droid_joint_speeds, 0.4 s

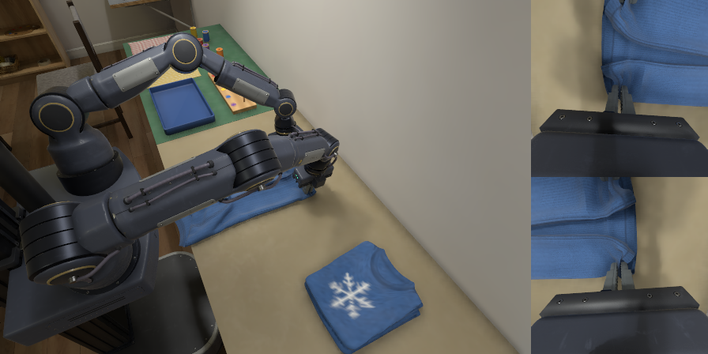R joints 0 78 13 50 -29 57 -70, 639 -78 807, 0 15 -99, 100 0 0, 6. L joints -2 78 12 50 -29 56 -69, 638 63 806, 0 -15 -99, -100 1 -1, 4. Torso joints 566. Base. Camera 270 -571 1559, 27 60 -75, 90 -43 -2

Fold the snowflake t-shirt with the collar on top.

[-0.02, -0.28, 0.00, 0.37, 0.01, -0.08, 0.10, 0.99, -0.03, -0.27, -0.01, 0.35, 0.01, -0.06, 0.10, 0.97, 0.001, 0.000, 0.000, 0.000]
